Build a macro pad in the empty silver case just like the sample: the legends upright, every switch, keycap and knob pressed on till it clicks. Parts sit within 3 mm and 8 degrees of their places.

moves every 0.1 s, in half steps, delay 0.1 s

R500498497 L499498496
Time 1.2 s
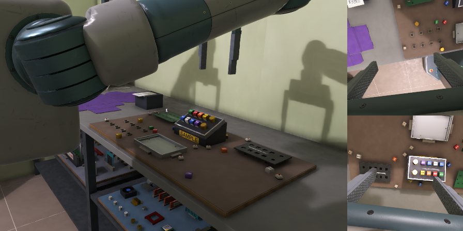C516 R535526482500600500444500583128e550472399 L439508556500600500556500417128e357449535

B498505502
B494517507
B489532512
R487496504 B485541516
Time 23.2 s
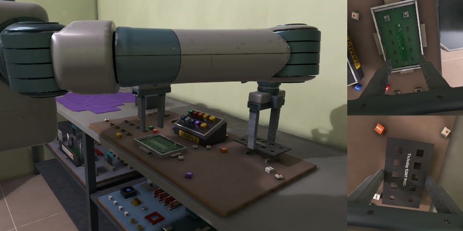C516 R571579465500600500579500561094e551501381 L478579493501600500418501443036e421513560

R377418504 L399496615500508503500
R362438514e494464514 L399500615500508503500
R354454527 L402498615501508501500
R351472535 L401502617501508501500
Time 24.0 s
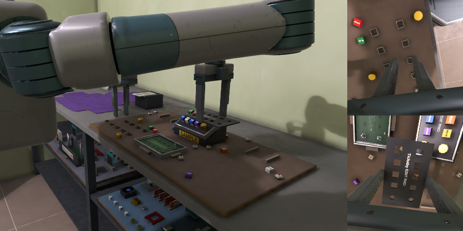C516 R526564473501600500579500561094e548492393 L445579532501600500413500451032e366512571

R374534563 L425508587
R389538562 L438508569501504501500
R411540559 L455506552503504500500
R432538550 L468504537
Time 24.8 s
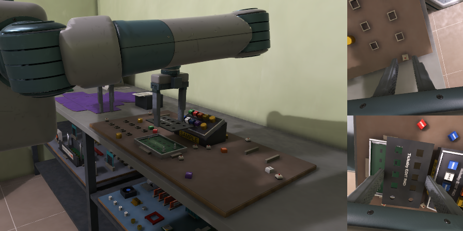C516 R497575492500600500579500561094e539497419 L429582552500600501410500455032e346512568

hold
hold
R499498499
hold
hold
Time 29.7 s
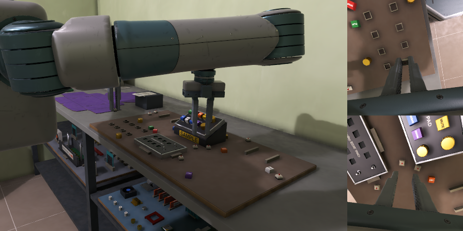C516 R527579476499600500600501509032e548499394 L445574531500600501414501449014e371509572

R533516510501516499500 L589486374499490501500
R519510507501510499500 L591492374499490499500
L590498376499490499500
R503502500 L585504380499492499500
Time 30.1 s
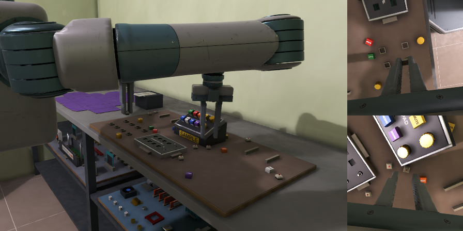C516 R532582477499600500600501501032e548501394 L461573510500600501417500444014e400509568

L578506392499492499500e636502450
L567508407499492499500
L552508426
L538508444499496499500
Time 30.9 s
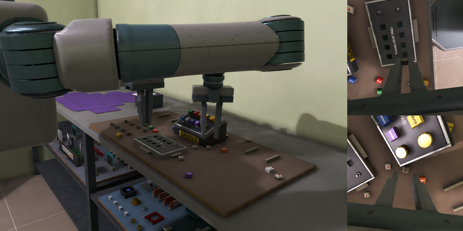C516 R532582477500600501600500501032e548501394 L477575488500600500420500440014e428510556

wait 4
R497498500 L497498500
hold
L496498501
R497498500
hold
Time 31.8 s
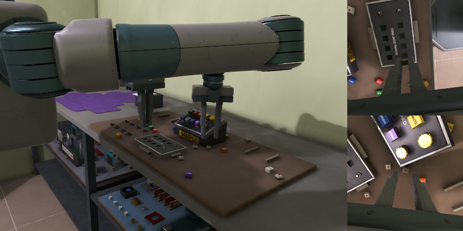C516 R532582477500600501600500501032e548501395 L477575488500600500421500439014e428510556

hold
L499500499
L499502499
R497500500500502500500 L499512499
R499502501 L497526500
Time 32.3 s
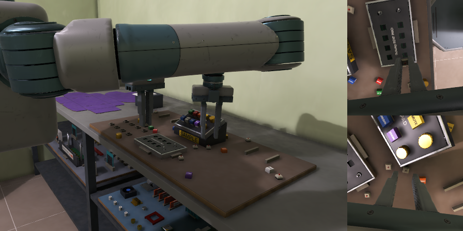C516 R532582478500600501600500501032e548501395 L477576488500600500421500439014e428510556

R499504501499504499500 L497540500
R500506500499504499500 L497546500
R499508501500506500500 L499544499
R499512501500508500500 L499536499
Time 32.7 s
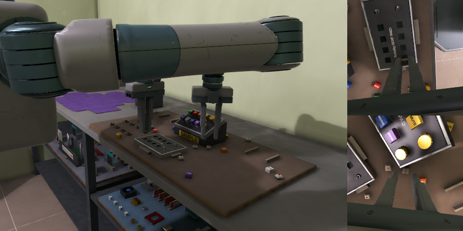C516 R532583478500600500600500498032e548501395 L477583488500600500421500439014e427515556

R499514501 L499528499
R499516501500504500500 L499518499
R500516500 L497516500
R499516499 L499514499
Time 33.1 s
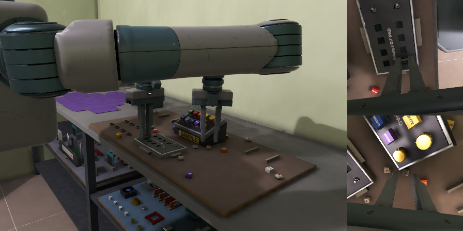C516 R532586478500600500600500495032e548503396 L477587488500600500421500439014e427518556

R499516499 L497516500
R497516500 L499516499
R497516500 L499522499
R500514500 L497524500
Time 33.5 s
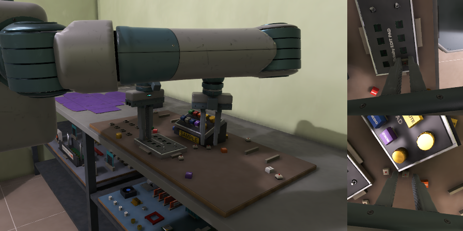C516 R532589478500600500600500495032e548505396 L477588488500600501421500439015e427519556

R500512500 L497518500
R500510500500502500490 L497510500
R500508500 L497506500
L497500500
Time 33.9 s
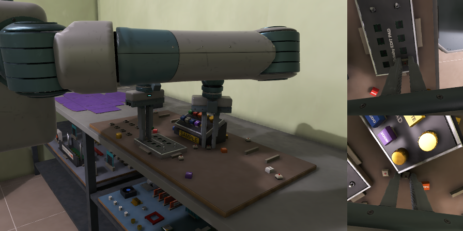C516 R532591478500600500600500494022e548506397 L477588488500600500421500439014e427519556

hold
hold
hold
L499498499
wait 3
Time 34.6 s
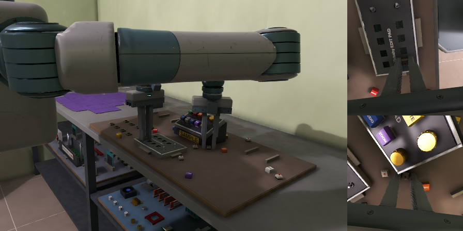C516 R532591478500600500600500494022e548506396 L477588488500600500421500439014e427519556

R499498499500500500496 L497498500500500500510
L497498500500500500508
hold
L499498499
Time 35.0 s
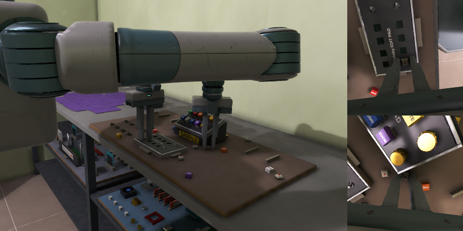C516 R532591478500600500600500494018e548506396 L477588488500600500421500439022e427519556

R497498500501500499497 L499492499
L499480499
R497498500500500500495 L491466502501498499507
L472456514501490499500
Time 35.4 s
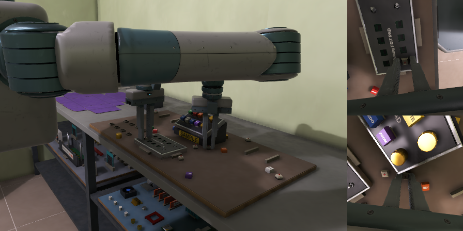C516 R532591478500600500600500494015e548506396 L477586488500600500421500439030e427517556

R499492499500500500492 L445458528500476500500
R500478497500500500493 L416472544500456500500
R496458493500496500493 L401488552500442500500
R481444485500488500494 L400502550500440500500
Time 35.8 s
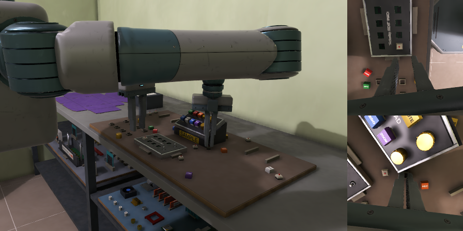C516 R532588478500600500600500495005e548505396 L465581494501600501435501424029e415514562

R456428484500476500500 L414506542499448501500
R428432486500464500500 L438506529499464501500
R441456491499470499500
L486502505501492501500
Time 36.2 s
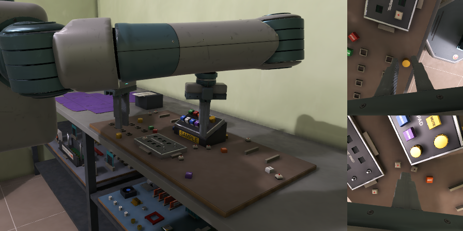C516 R523578476500600501599500511000e548499395 L454582500501600500456500410029e402516567

R490496498 L497500500
R497500497
hold
hold
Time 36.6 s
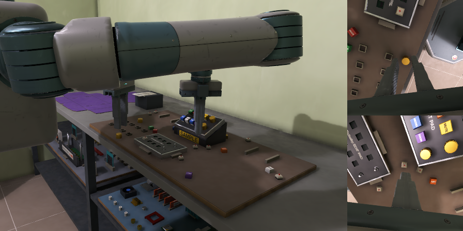C516 R522577476500600500599500513000e548498396 L453582501500600501457501410029e402516567

R508500500500500500532
R522502504
R538510506500502500500
R546516509
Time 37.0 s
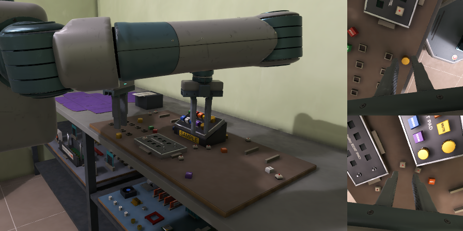C516 R525578477500600500599500513032e548499395 L453582501500600501457501410029e402516567

R542520508
R532518506501502499500
R521512502
R513508502
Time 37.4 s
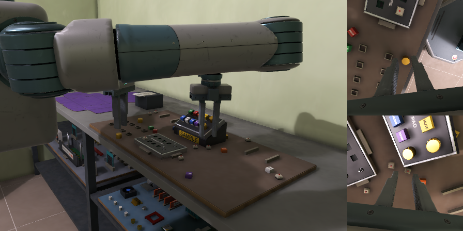C516 R532581478500600500599500512032e548501395 L453582501500600501457501410029e402516567

hold
hold
hold
hold
R497510497500516500500
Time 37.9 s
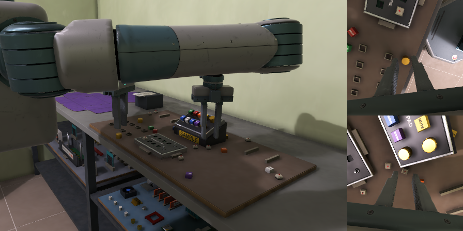C516 R533582478500600500599500512032e548502395 L453582501500600501457501410029e402516567

R497524497500528500500
R497536497500526500500
R499538499
R497534497
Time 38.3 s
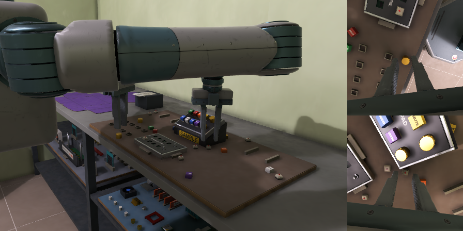C516 R532586478500600500600500500032e548505396 L453582501500600501457501410029e402516567

R499526499500500500490
R499516499
R499510499
hold
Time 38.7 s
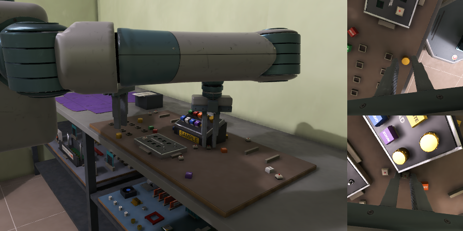C516 R532591478500600500600500499022e548507396 L453582501500600501457501410029e402516567

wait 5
R500498497
hold
hold
hold
R497500497 L502498514500504500508
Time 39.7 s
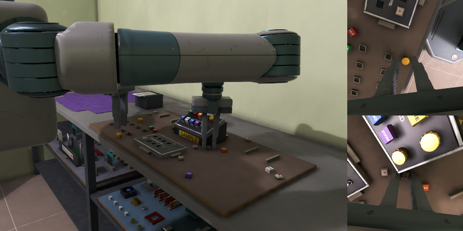C516 R532591478500600500600500499022e548507396 L453582501500600501457501410029e402516567

R497500497500500500497 L507498532500508500500
L514498560500516500500
R497498500500500500496 L521498583500522500500
L528500615500530500500
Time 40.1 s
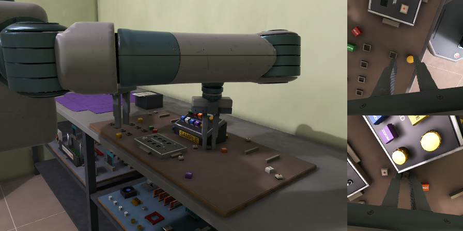C516 R532592478500600500600500499016e548507396 L455582507500600500452500413037e396515569

R499498499500500500495 L533500635500536500500
L534500645500540500500
R500496497500500500492 L534500642501538499500
R500484497500500500492 L530498626501534499500
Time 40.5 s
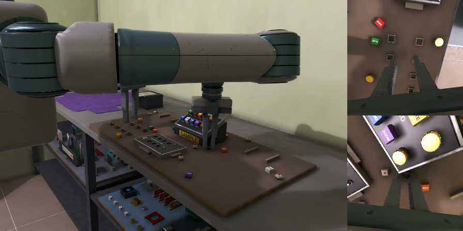C516 R532591478500600500600500499015e548507396 L460582530499600499434499424037e386515571

R499466493500500500493 L526498606503528497500
R486444488501494501500 L520498579503522497500
R467428481501484501500 L514498557503516497500e500494500
R429424484500464500500e496450504 L509498537501510499500
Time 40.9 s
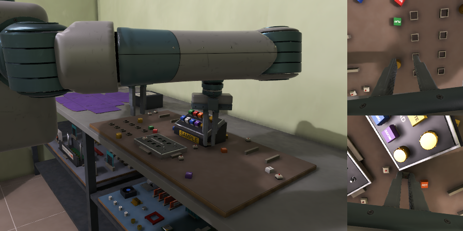C516 R531586477500600500600500501015e549503394 L465582547500600499423499436037e383514571

R393432489500446500500 L506498522501506499500
R371450503499436499500 L502498511
R368470514499436501500
R381488524499444501500
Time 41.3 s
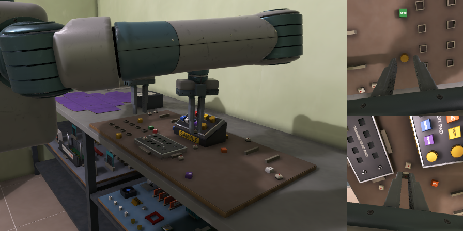C516 R514575476501600501595499531015e546496400 L466582551500600500421500439037e383514571

R401498527499452501500
R425502527499464501500
R446504524501472501500
R468504518501482501500
